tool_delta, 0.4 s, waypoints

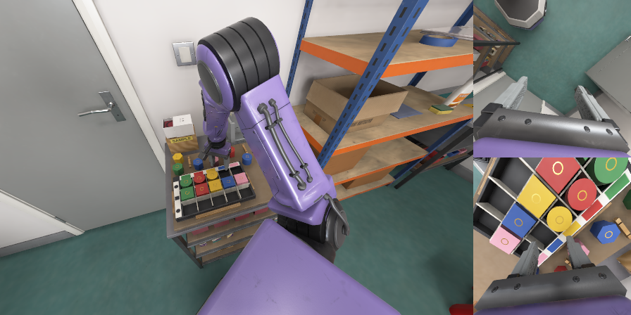R -74 525 456, 0 100 0, -95 0 33, 56. L -548 279 -149, 0 100 0, -64 0 -77, 94. Base. Head -50 47. Camera 1379, 0 72 69, 100 0 0

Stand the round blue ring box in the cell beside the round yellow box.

R379415504500500500500 L500499500500500500500 B500500500
